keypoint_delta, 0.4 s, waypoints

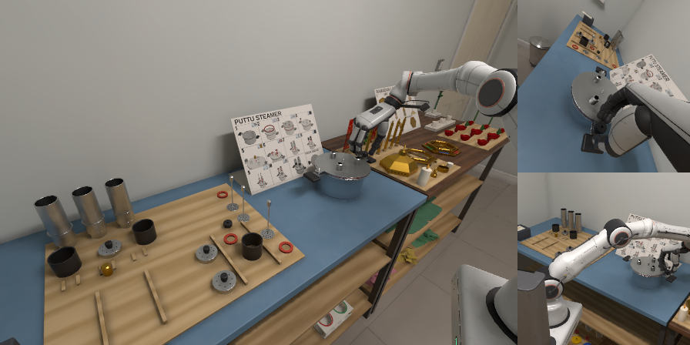R 443 435 928, 1 100 1, -97 1 -23, 37, tips 21 37 177, 34 95 178, 9 95 178, -14 57 94, -30 55 85. Base. Camera 571, 1 50 86, 100 -2 0

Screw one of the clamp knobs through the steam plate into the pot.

R499501503498500514503500478t500500500m500501500r500500500l501500500
